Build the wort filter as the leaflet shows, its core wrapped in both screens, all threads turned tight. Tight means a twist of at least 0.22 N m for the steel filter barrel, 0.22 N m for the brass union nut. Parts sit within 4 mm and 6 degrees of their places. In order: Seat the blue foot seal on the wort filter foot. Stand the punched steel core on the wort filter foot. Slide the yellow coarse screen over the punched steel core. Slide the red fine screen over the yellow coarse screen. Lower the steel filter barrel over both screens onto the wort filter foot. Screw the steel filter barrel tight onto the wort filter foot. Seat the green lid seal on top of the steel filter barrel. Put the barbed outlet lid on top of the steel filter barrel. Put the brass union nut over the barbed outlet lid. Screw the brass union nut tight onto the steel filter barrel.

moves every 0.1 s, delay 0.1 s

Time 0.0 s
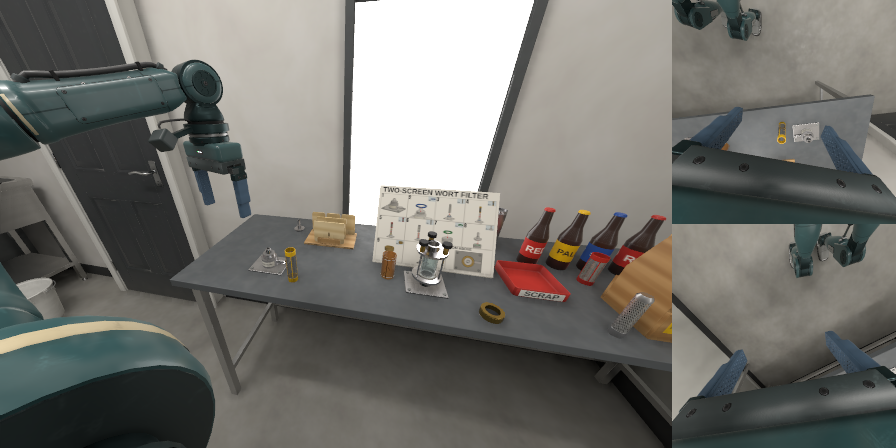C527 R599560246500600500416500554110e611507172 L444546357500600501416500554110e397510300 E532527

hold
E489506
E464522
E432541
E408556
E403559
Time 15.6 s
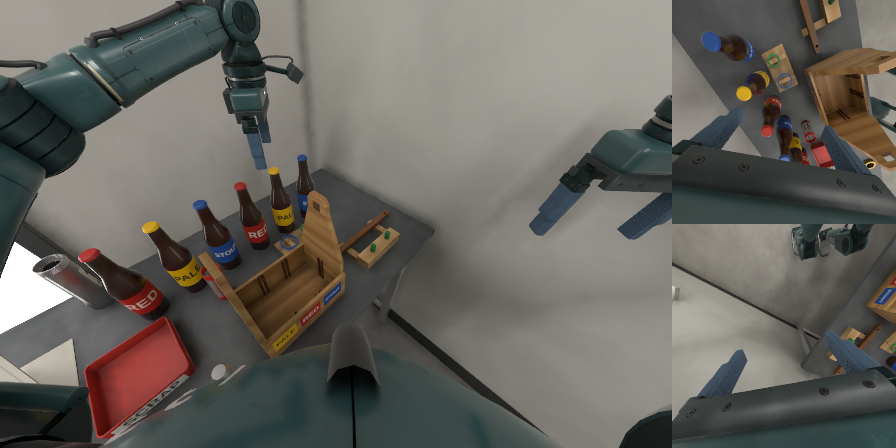C545 R584559302500600500400500505110e631521246 L461559363500600500514500401110e415525308 E503545

hold
hold
hold
hold
hold
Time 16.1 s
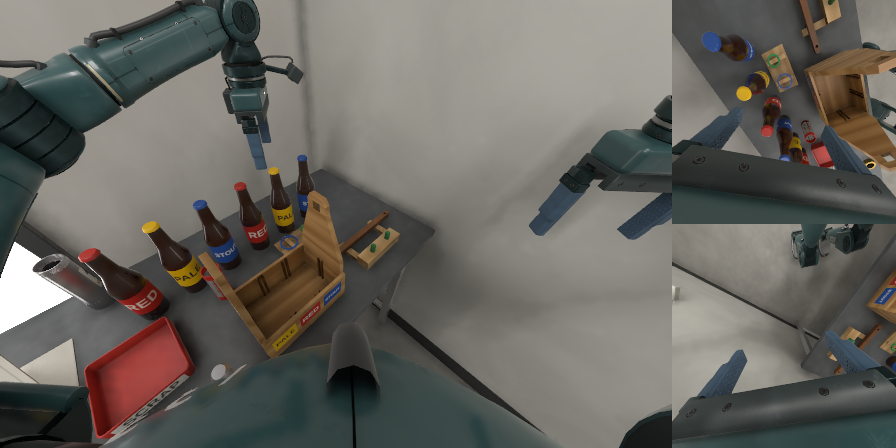C545 R584559302500600500400500505110e631521246 L461559363500600500514500401110e415525308 E503545

L501511500500506501460
L502522500500513501460
L502529499500517501460
L502530499501518501500
L503532500501518502500
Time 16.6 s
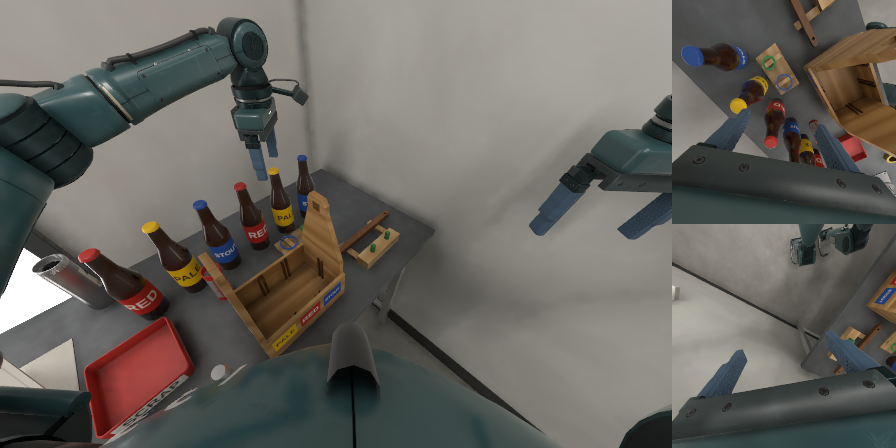C545 R584559302500600500400500505110e631521246 L461568363498600500494500400086e414529309 E503545

L503532500501518502500
L503532499500519502500
L502531499500518502500e500511501
L503531500501517501500e500510501
L502532500501516501500
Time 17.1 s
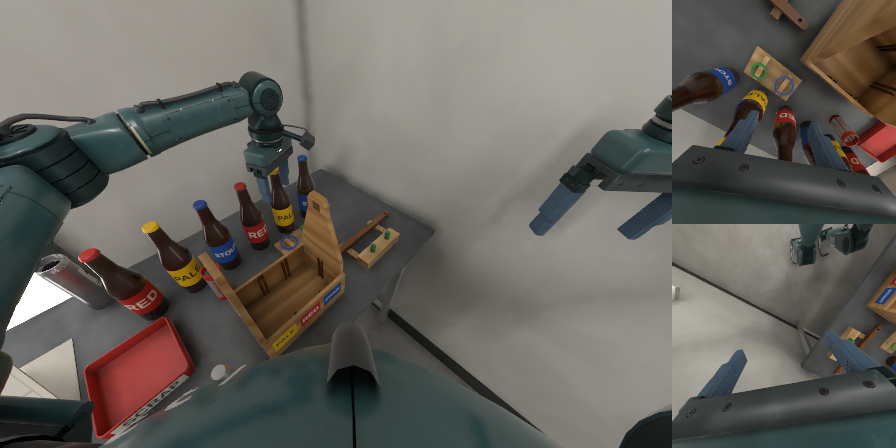C545 R584559302500600500400500505110e631521246 L463586363495600503461500408069e413537309 E503545

L501537499500510501500
L501541499
L501544500
L501543500
L500536500e502513499
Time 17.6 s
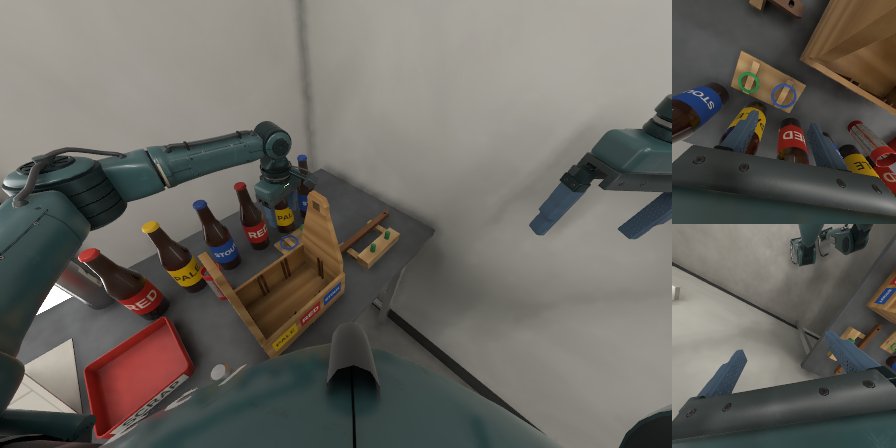C545 R584559302500600500400500505110e631521246 L464607363494600504450500413069e413546309 E503545

L500527500
L500515500
hold
hold
hold
hold
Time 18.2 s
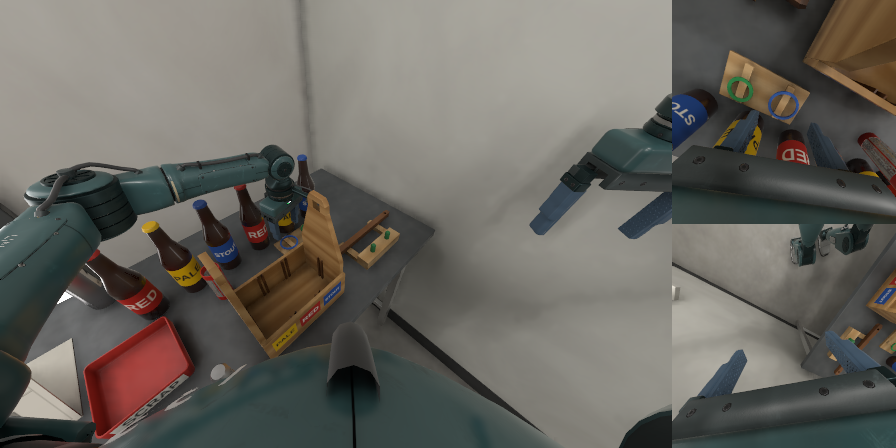C545 R584558302500600500400500505110e631521246 L464617363494600504450500413069e415551309 E503545

L500511501
L500522501
L500529501
L500529500
L500523500
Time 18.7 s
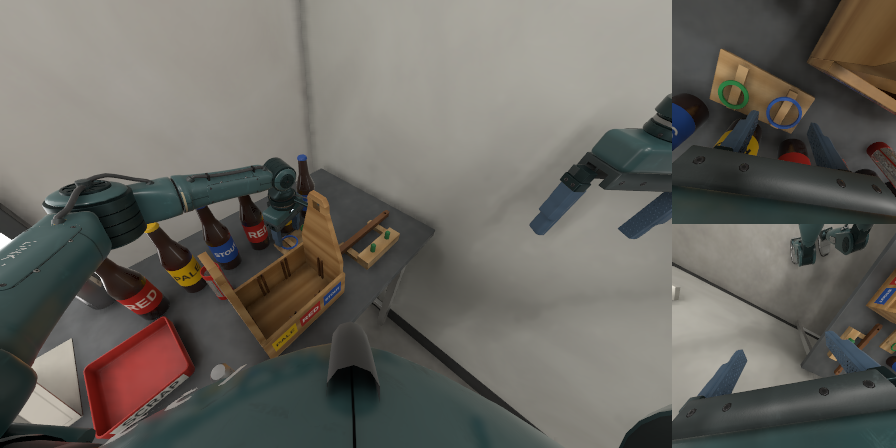C545 R584558302500600500400500505110e631521246 L464627364494600504450500413069e416555309 E503545

L500515500501500500483
L500507500
L500502500
hold
hold
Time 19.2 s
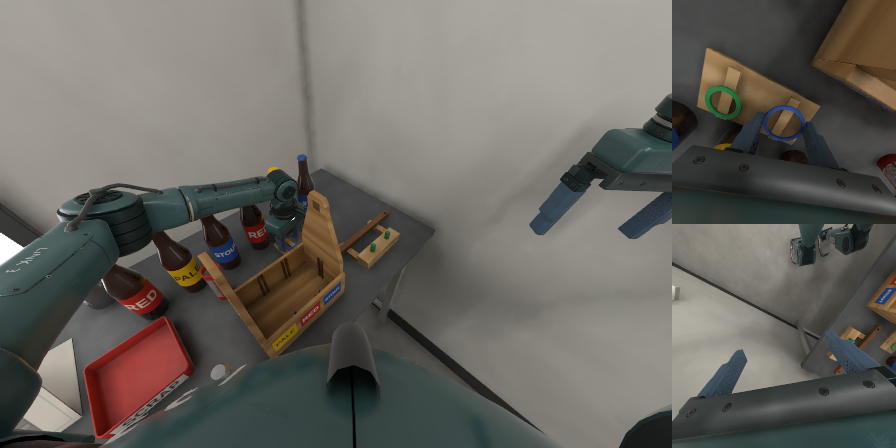C545 R584559302500600500400500505110e631521246 L464632364494600504450501413055e417559308 E503545

hold
L500498500
L500488500
L500475500
L500462500e493479502
L500453500
L500448501
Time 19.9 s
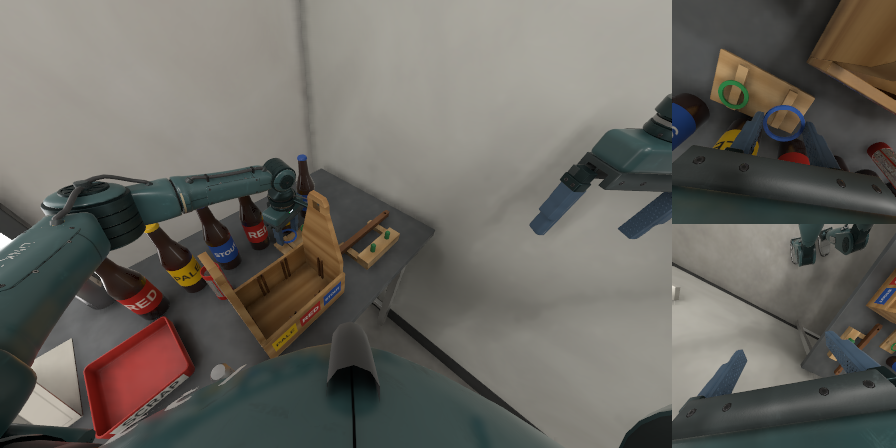C545 R584559302500600500400500505110e631521246 L464622364494600505450501413055e415554309 E503545

L499446501499500500500
L500446500
L500447500e499474501
L497448499500497500500e499473500
L491450498500494500500e496476498
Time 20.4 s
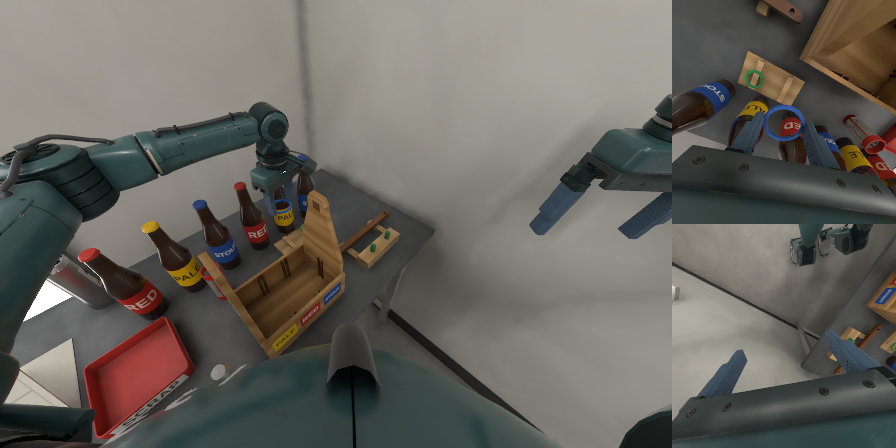C545 R584559302500600500400500505110e631521246 L463593364494600504450501413054e413541309 E503545

L476459494500492500500e483482491
L462469490500491500500
L454478488499491500500
L452483488499491500500
L451486487500491500500
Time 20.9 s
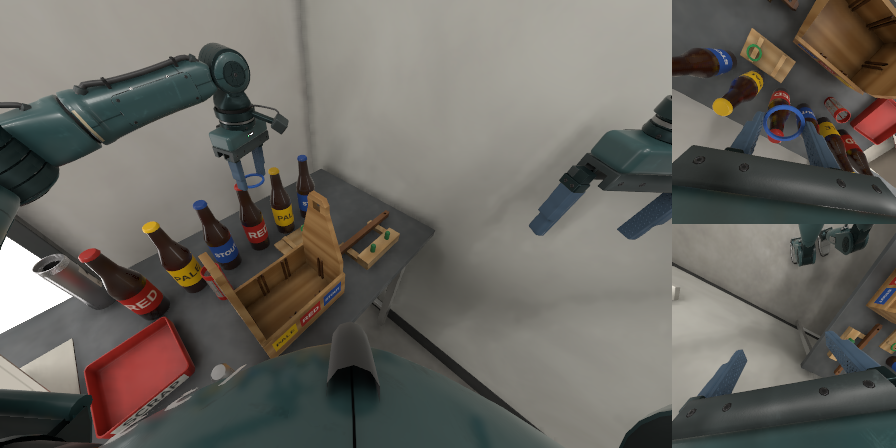C545 R584559302500600500400500505110e631521246 L446572359494600503464501407055e399532301 E503545

L450487486500491500500
L449488486500491500500e473496476
L449489487500490501500e474496473
L449490487500490501500e477497474
L449491486499491500500
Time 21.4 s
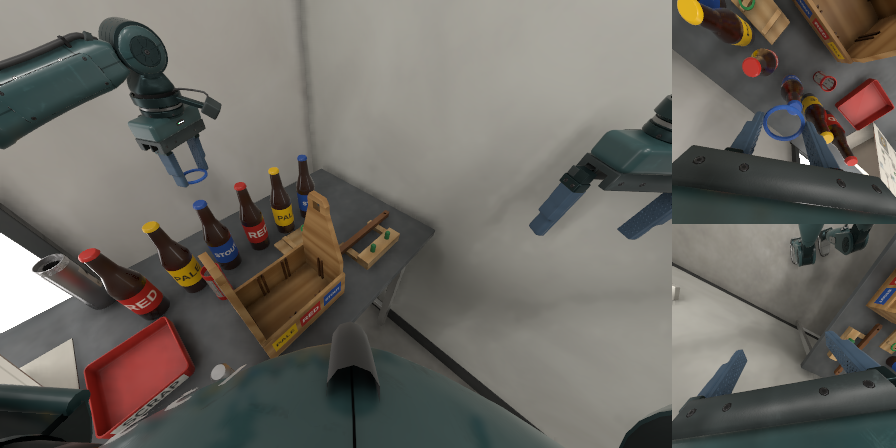C545 R584559302500600500400500505110e631521246 L421566352494600503480501402055e386531289 E503545

L449492486499491500500
L449493487500491500500
L448495487500491501500
L448496486500490501500
L448497486500490500500
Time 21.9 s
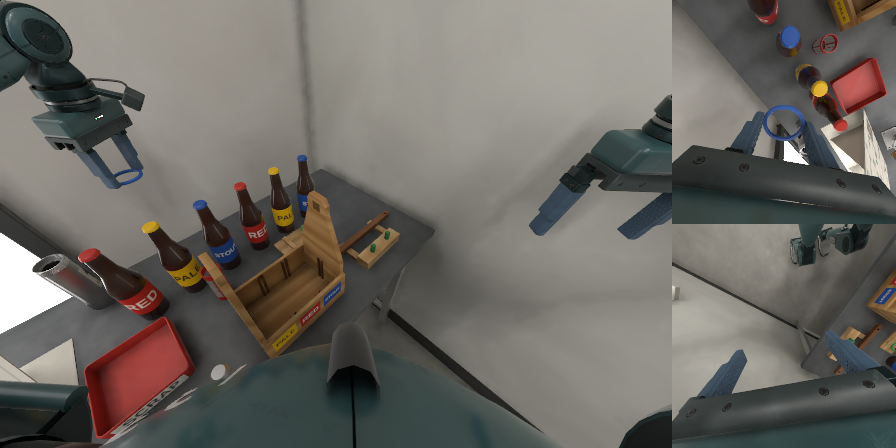C545 R584559302500600500400500505110e631521246 L393562345494600501497501400055e376532276 E503545

L449498486500491500500
L449499486500491501500
L452500487500491501500
L461500490500493501500
L472500493500495500500
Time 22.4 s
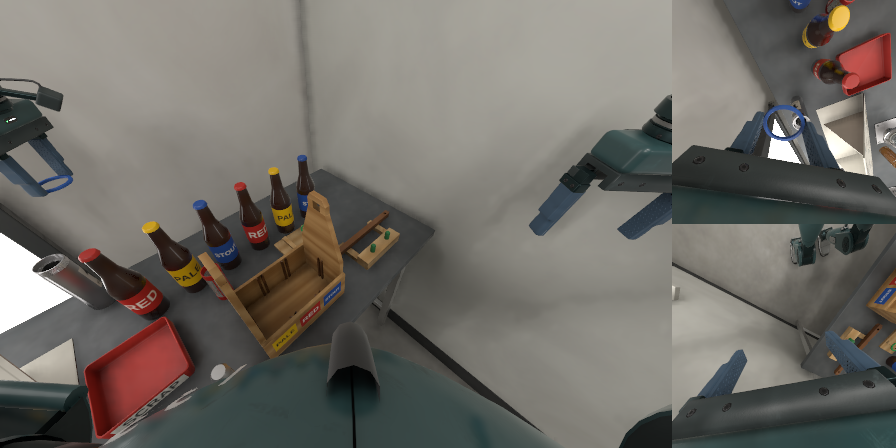C545 R584559302500600500400500505110e631521246 L365561337494600500515501401055e371533267 E503545

L486500496
L496500499
L500500500500500501500
hold
hold
